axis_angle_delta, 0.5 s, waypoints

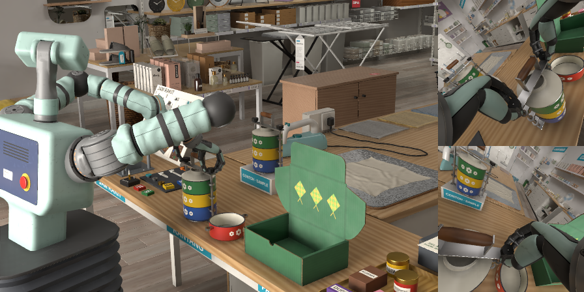R 503 -175 186, 14 16 -98, 76 -65 0, 19, tips 11 23 104, 19 54 105, 3 55 105. L 527 -34 186, -13 -16 -98, -81 59 1, 18, tips 14 -24 104, 18 -54 105, 3 -55 104. Base. Camera -775 -1477 812, 68 67 -29, 69 -72 -4

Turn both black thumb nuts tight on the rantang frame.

right position: 0.0 -0.1 0.1; rotation: -0.01 0.02 -1.00 14.9; gripper: 2.1; thumb: 0.0 -0.2 0.0; index: 0.0 0.2 0.0; middle: 0.0 0.2 0.0
left position: 0.1 0.1 0.0; rotation: -0.03 -0.02 -1.00 15.0; gripper: 2.0; thumb: 0.0 0.1 0.0; index: 0.0 -0.1 0.0; middle: 0.0 -0.1 0.0
base: 0.0 0.0 0.0
